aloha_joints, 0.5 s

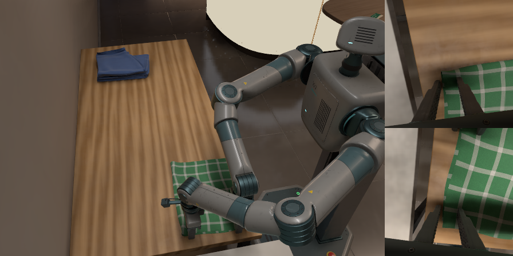R joints 89 -18 -109 74 -86 75 -87, 492 235 813, 0 -5 -100, -1 -100 5, 37. L joints 89 35 -108 86 92 -70 -130, 669 222 813, 0 -4 -100, -1 -100 4, 37. Torso joints 676. Base. Camera 809 886 1972, -16 -71 -68, -98 21 0
[1.561, 0.610, -1.880, 1.498, 1.610, -1.222, -2.273, 0.29, 1.553, -0.318, -1.894, 1.295, -1.500, 1.306, -1.526, 0.29, 0.676, 0.000, 0.000, 0.000]

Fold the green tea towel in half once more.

[1.547, 0.611, -1.866, 1.494, 1.623, -1.202, -2.281, 0.17, 1.551, -0.320, -1.902, 1.288, -1.489, 1.324, -1.533, 0.18, 0.675, 0.000, 0.000, 0.000]
